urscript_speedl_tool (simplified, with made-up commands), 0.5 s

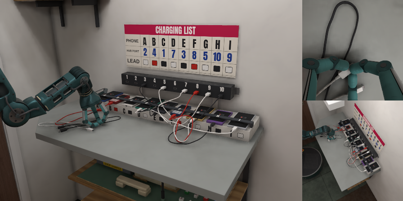R -237 485 1107, 32 94 -7, 27 -16 -95, 8, tips 0 -17 136, 2 1 136, -16 9 136. Base. Camera 491, -1 33 95, 100 3 0

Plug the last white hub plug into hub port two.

speedl(in_tool([0.023, 0.017, 0.006, 0.04, 0.02, -0.13]), a=5)
rq_move(255)
set_thumb([0.000, 0.002, -0.002])
set_index([-0.002, -0.002, -0.002])
set_middle([0.003, -0.001, -0.004])
set_base([0.000, 0.000, 0.000])
